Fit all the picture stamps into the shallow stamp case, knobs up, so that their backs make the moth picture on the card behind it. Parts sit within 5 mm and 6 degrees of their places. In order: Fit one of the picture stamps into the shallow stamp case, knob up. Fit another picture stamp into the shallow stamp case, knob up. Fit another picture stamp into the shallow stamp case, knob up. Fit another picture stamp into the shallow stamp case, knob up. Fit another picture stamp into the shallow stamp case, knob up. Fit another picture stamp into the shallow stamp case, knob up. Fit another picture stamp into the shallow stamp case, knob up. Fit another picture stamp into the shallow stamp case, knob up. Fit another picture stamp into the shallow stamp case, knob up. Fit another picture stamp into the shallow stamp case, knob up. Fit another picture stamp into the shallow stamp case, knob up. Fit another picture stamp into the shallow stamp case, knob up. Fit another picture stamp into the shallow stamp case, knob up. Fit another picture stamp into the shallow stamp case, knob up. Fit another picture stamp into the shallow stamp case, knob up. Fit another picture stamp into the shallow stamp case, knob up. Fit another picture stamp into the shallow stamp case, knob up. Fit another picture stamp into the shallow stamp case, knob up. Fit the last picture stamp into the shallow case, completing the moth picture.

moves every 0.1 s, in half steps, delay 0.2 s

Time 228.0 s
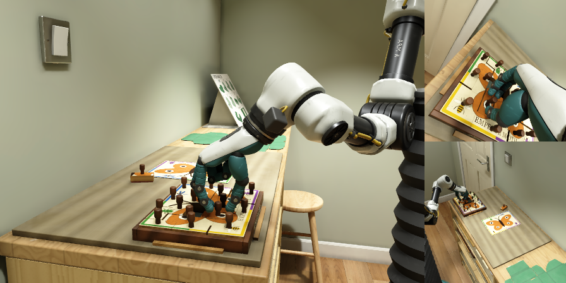C511 R504556396497600507402496522019t515528624i524561625m506564625r490542557l478541552e591527436

Rr500500502l500500502
R502490502i500499500r500500502
R502480502r500500502
R500468502r500500502l501500501
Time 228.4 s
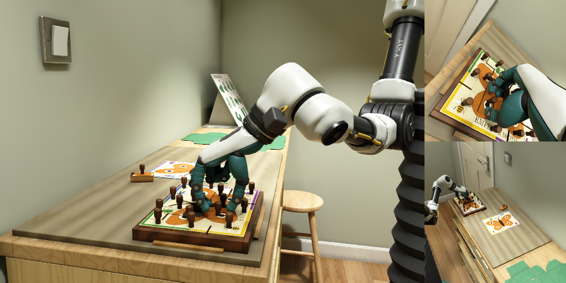C511 R504556396497600507402496522026t515526624i524568625m506568625r490540563l478540557e591527436

R500462502500498500500r500500502
R492464514500494500500
R483474530500488498500l500499501
R467486555500480498500
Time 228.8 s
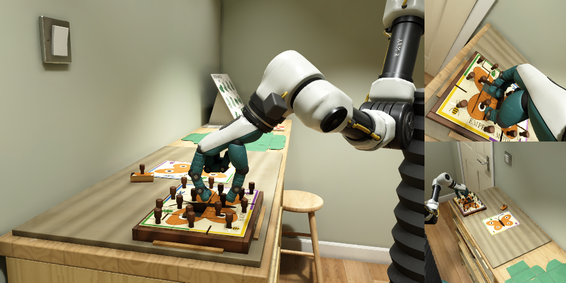C511 R503550397497600507402496521026t515526624i524567625m506568625r490540566l479540559e590526436

R453494576498472498500
R442498594498466498500
R439496601497462496500
R436496605497460496500
